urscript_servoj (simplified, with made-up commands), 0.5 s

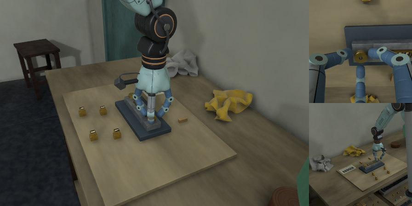R joints -10 33 102 -3 35 -56, 476 91 70, 1 0 -100, 37 93 1, 33, tips 0 -25 146, 21 12 147, -21 12 147. Torso joints 260. Base. Camera 298 -417 449, 29 79 -53, 95 -31 5
servoj([-0.1817, 0.5763, 1.7883, -0.0501, 0.6151, -0.9702])
rq_move(195)
set_thumb([0.000, -0.025, 0.146])
set_index([0.021, 0.012, 0.147])
set_middle([-0.021, 0.012, 0.147])
set_torso([0.260])
set_base([0.000, 0.000, 0.0000])

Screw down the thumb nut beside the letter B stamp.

servoj([-0.1834, 0.5864, 1.7893, -0.0591, 0.6034, -1.9479])
rq_move(196)
set_thumb([0.000, -0.024, 0.146])
set_middle([-0.022, 0.013, 0.147])
